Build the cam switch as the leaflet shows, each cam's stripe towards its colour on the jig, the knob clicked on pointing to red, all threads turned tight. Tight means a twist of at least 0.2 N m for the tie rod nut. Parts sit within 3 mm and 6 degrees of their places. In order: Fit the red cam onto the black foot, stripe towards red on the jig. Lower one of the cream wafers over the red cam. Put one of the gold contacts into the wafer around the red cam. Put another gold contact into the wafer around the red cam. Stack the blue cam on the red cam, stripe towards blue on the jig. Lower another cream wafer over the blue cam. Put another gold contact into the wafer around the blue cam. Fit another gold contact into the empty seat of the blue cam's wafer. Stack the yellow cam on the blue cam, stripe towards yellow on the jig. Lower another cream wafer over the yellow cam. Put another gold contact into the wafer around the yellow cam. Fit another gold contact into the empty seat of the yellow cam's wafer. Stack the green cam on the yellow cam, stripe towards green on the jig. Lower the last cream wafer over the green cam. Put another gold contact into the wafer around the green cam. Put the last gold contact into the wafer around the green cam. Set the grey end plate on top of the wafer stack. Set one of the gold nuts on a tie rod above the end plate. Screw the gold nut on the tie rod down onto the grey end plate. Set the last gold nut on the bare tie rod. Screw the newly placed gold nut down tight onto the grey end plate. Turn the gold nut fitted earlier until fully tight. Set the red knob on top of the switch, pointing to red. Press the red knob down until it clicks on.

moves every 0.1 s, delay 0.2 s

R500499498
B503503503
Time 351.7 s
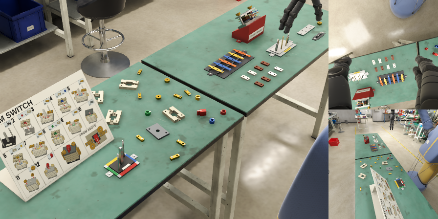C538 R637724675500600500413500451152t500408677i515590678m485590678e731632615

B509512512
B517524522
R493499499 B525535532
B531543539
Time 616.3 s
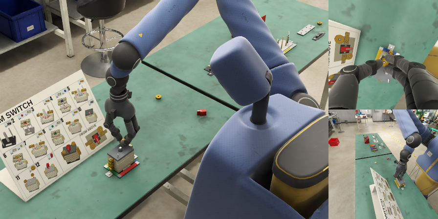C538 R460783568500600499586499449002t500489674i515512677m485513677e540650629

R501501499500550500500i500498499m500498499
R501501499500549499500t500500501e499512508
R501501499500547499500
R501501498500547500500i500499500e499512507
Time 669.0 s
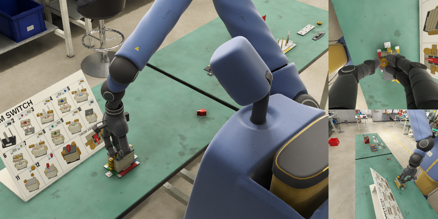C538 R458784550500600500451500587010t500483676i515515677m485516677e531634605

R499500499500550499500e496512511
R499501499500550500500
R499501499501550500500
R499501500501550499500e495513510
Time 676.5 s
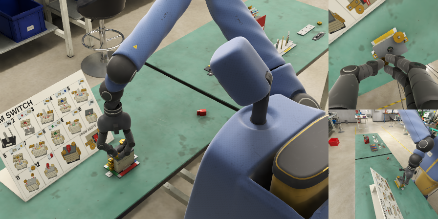C538 R457784550500600499597500523000t500491672i515513676m485512676e528646617

R500503499500508500500
R500503500501521500500
R500503500501532499500
R500503500500538499500e497510508
R500503500500540500500
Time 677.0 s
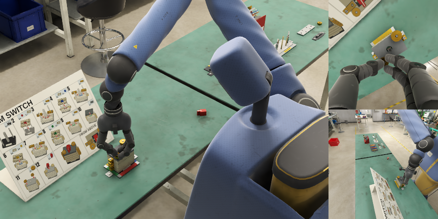C538 R457784550500600500600500509000t500491672i515513676m485512676e528647618

R501503500500541500500
R501503500500541499500e497513509
R501503500500541499500
R501503500501541499500
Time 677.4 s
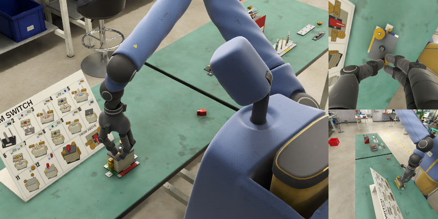C538 R457784550500600500588500453000t500491672i515513676m485512676e528651621

R501503500500541500500e498511507
R501503500500541500500
R502503500500541499500
R501503499500541499500
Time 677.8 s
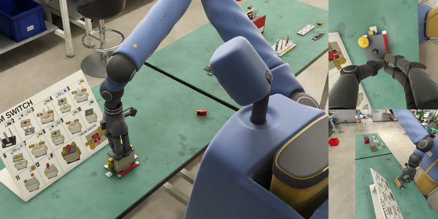C538 R457784551500600500546500411000t500491672i515513676m485512676e527655624

R502503499500541499500e498511507
R502503499500541500500
R502503498500541500500
R502503498500541499500e497511506
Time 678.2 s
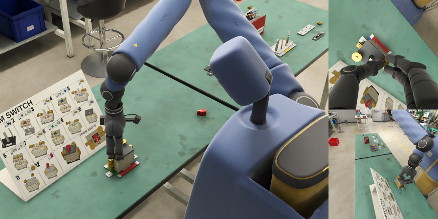C538 R458784551500600500488500401000t500491672i515513676m485512676e527659626

R501503498500541499500
R501503498500541499500
R501503498500541500500e498512506
R501503498500540500500
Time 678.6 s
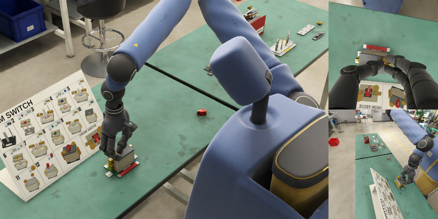C538 R458784551500600500434500425000t500491672i515513676m485512676e526662628

R501503498500541500500
R501503498500539500500e497510505
R501503498500536500500
R500503498500525499500
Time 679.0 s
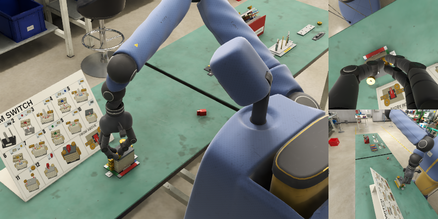C538 R458784551500600500403500476000t500491672i515513676m485512676e525666630

R500503498500512499500
hold
hold
R501502499t500523487i500478489
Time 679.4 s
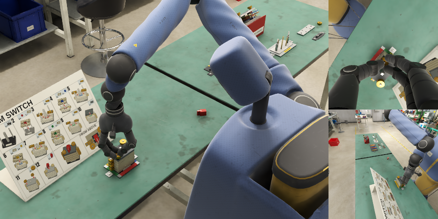C538 R458784550500600500401500512000t500491672i515513676m485512676e524668631

R501500499t500513493i500486493m500487494
R501497499t500496501i500501499m500501499
R501494498t500485505i500510502m500511502
R500491498t500483504i500512502m500513502
R500491498500497501500t500487503
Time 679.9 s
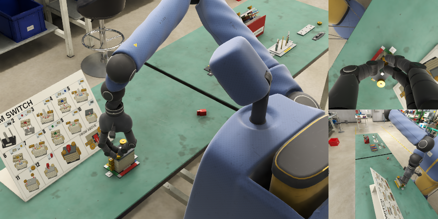C538 R458783550500600500401500513000t500490672i515513676m485512675e524668631

R500494499500482501500t500495501i500504501m500504501e505493499
R500497500500465500500i500501500e505492498
R500499500500456500500
R499500500500454500500e503493498
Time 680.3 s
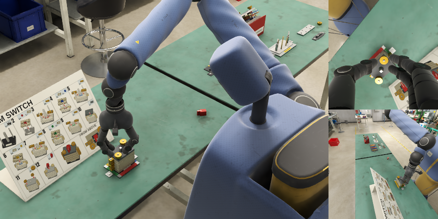C538 R459781550499600500400499494027t500475677i515524678m485524678e526665630

R499499500500453500500
R499499499500453500500e503491496
R499500499500453500500
R499499499500453500500
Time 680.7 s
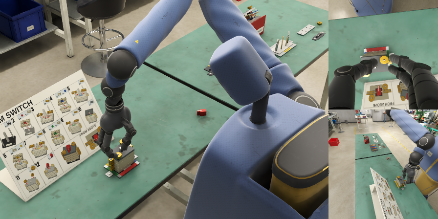C538 R458781551500600499427500432027t500475677i515524678m485524678e527661629

R499499499500453501500e503491495
R499499499500452501500
R499499499501451500500
R499499498500451500500e501490493
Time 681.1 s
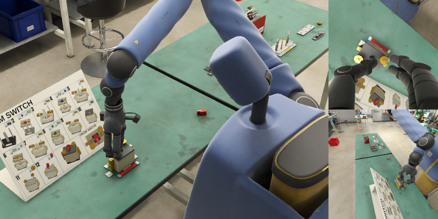C538 R458781551500600499489499401027t500475677i515524678m485524678e528657626

R499499498500451500500
R499499498500451501500
R499499498500450501500e502490492
R499499498500450500500
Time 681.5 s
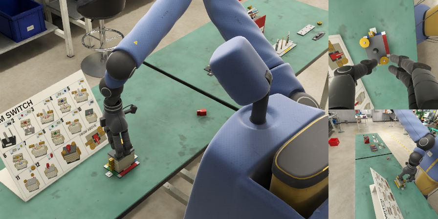C538 R457781551501600500558499419027t500475677i515524678m485524678e528652623

R500499497500451500500
R500499497500452501500e502490492
R500499498500454501500
R500500498500462500500
